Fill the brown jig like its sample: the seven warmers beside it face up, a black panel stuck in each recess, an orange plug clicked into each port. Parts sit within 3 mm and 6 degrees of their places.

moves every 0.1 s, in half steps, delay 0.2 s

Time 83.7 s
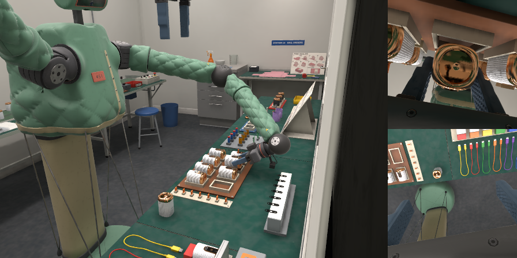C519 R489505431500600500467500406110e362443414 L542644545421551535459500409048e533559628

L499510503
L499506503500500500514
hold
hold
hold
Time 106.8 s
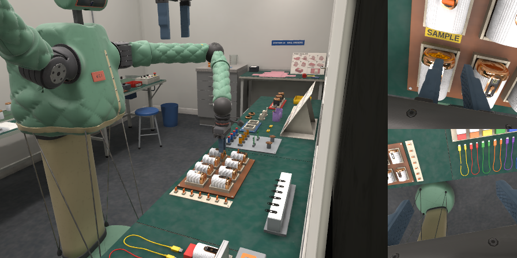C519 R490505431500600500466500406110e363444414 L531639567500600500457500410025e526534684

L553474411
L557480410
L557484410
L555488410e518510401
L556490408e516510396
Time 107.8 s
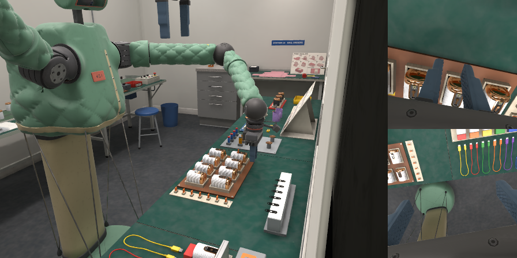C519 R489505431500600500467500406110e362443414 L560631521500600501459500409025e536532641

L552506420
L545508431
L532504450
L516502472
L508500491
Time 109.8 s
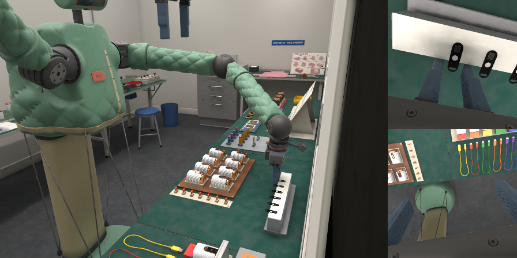C519 R489505431500600500467500406110e362443414 L575641497500600500460500409025e533544610

L499496503
hold
hold
L499496503500500500497
L499496503500500500506
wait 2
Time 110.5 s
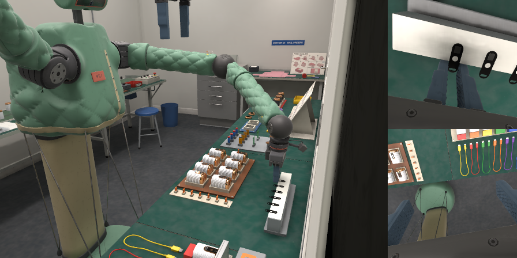C519 R489505431500600500467500406110e362443414 L575641496500600500460500408013e533544610

L499494503
L497492503
L493484511501500502500
L486480521502500506500
L472478543503500510500
L459480562506500511500
L448484580506500511500e507490559
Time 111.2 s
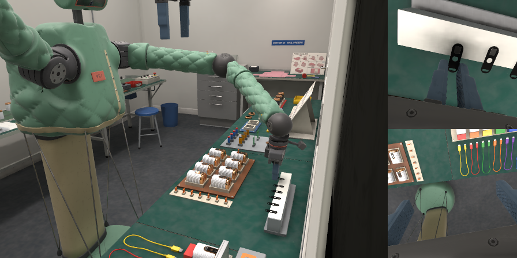C519 R489505431500600500467500406110e362443414 L574639498498600501460500408013e534542612

L441490589506500511500e507492565
L439492596504500511500e504496577
L437494596504502511500e502500575
L438492598506502511500
L438496592506500511500
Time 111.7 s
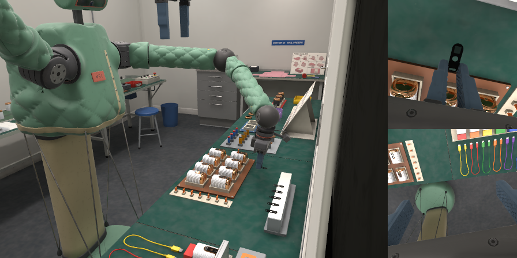C519 R489505431500600500467500406110e362443414 L561636518489599505460500409013e536538631

L445494583506500511500
L453494574505500509500
L466494555502500508500
L478496535
hold
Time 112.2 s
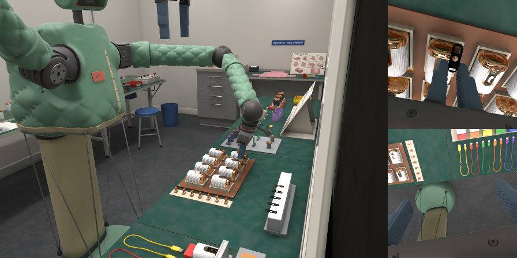C519 R489505431500600500466500406110e362443414 L546635541481598509459500409013e535536653

L496498506503500501500
hold
L499498503500500500500
hold
L494500506
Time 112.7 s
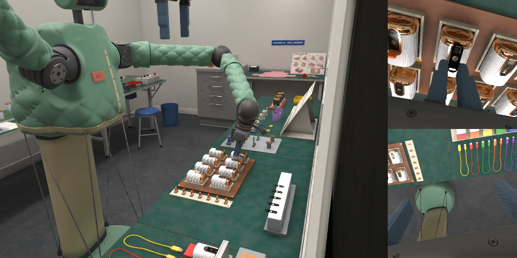C519 R489505431500600500467500406110e362443414 L543635545479597510459501409013e534536656

L490504508
L485508507
L487512506
L489512506
L492510507
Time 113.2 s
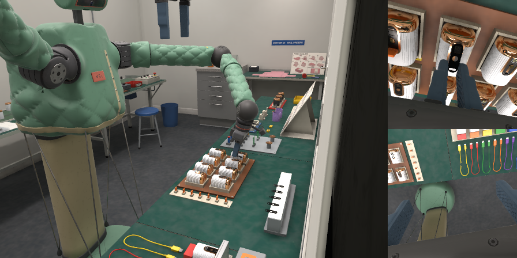C519 R489505431500600500467500406110e362443414 L542636546479597510459500409013e534537657

L495506504
L497504503
Le502504487
hold
hold
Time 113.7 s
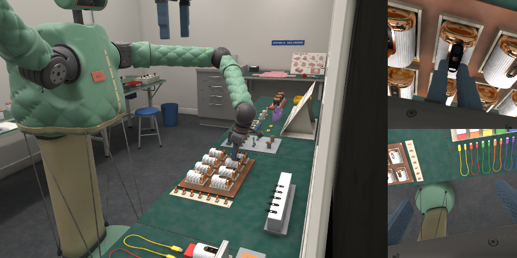C519 R489505431500600500467500406110e362443414 L540639546479597510459500409013e534538658

hold
L499500503
L499504503
L499504503
L499504503
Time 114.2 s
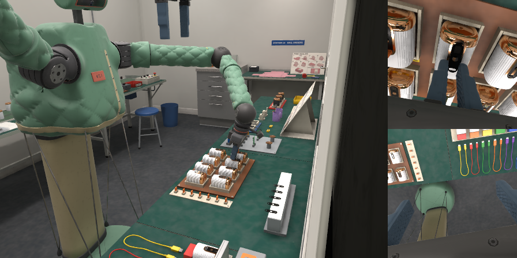C519 R489505431500600500467500406110e362443414 L540640546479597510459500409013e534538657

hold
hold
hold
hold
L499498503500500500510
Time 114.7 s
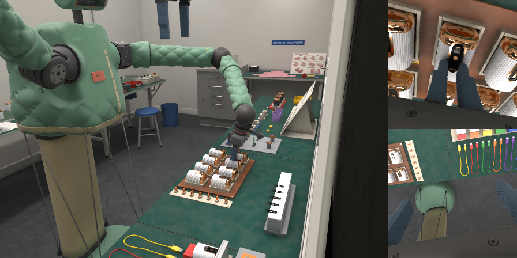C519 R489505431500600500467500406110e362443414 L540641546479597510459500409013e534539657

L499498503500500500509
hold
hold
L499492503496500493500
L499484503492500482500
L496484495487500473500
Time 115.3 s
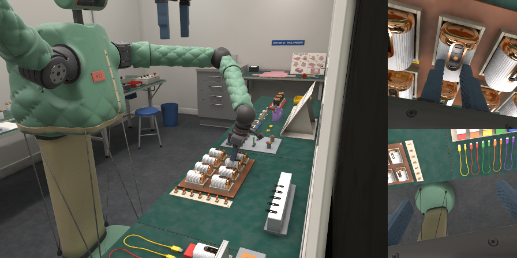C519 R489505431500600500467500406110e362443414 L540641546479597510459500409022e534539657

L491492480486502471500
L490502476488500477500
L494512487
L497518499499500496500
L499516503
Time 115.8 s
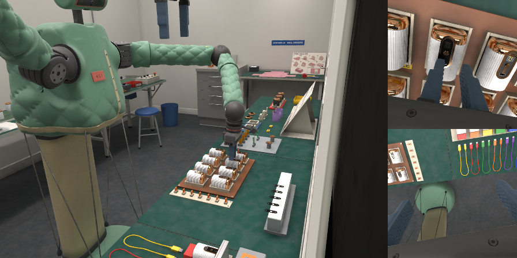C519 R489505431500600500467500406110e362443414 L539639543499600500459500409022e533536660

L499512503e502508487
Le502508487
hold
hold
hold
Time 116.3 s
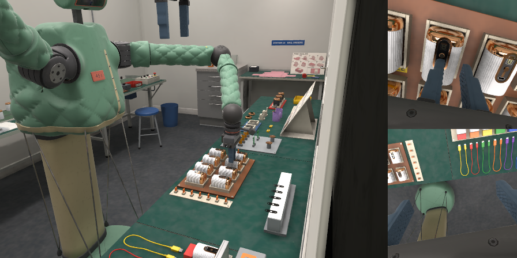C519 R489505431500600500467500406110e363443414 L539641542501600500459501409022e534536659

L499502504
L501492502
L511486496
L522484491
L528492489
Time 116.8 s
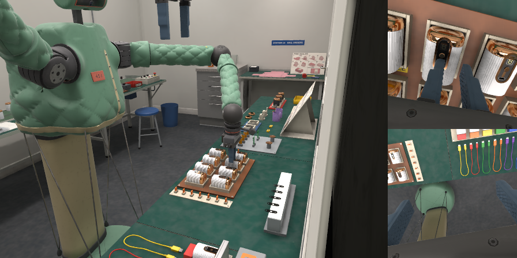C519 R489505431500600500466500406110e363443414 L539641542501600501459501409022e534536659

L526500489
L515506495
L504508501
L501512504
L499512503
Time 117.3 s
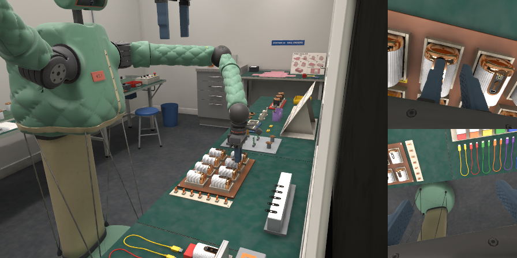C519 R489505431500600500467500406110e362443414 L545640540500600500459500409022e534536656

L499512503
hold
hold
L500504500
L501496497498500501503
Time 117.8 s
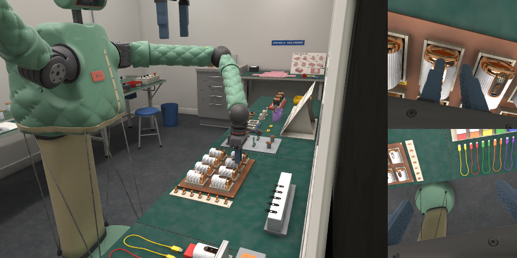C519 R489505431500600500467500406110e363443414 L545641540501600500459501409022e534537656

L509486482
L515476463
L525474441
L533480426e509502417
L539486414
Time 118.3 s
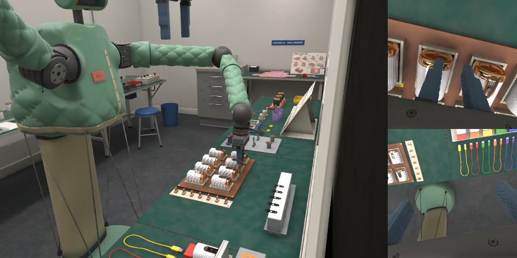C519 R490505431500600500466500406110e363443414 L547639535500600500459500409025e535537652

L541490413
L543492412500498500500
L543490412
L542488410
L540490411
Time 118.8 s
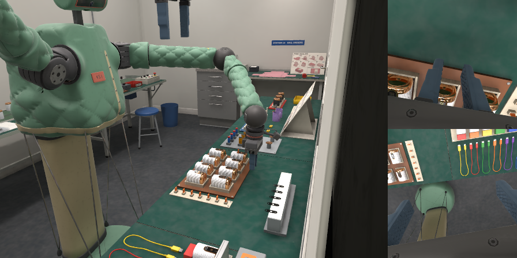C519 R489505430500600500467500406110e363444414 L558636513500600500459500409025e536538631

L537492421
L531492433
L522494453
L515494474
L508494491
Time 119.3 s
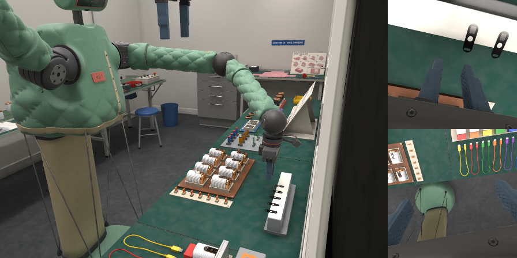C519 R489505431500600500467500406110e362444414 L569635491499600501459500409025e533541607

hold
hold
hold
L498504501
L498512501
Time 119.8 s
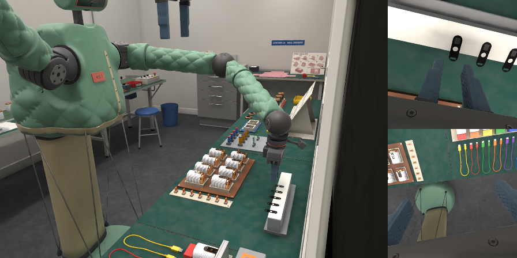C519 R489505431500600500467500406110e362443414 L571634487500600500459500409025e532542603

L499518503
L499520503
L499520503
L499516503
L499510504499498498500
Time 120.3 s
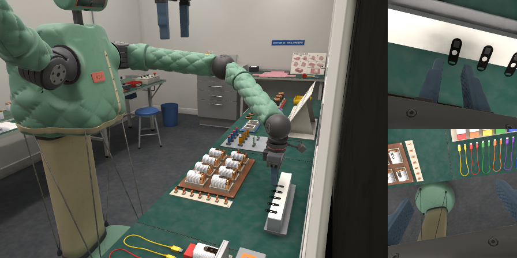C519 R489505431500600500466500406110e362443414 L571638487500600500459500409025e532544602

L501504504
L501500502
L501498502
hold
L501496502500500500485
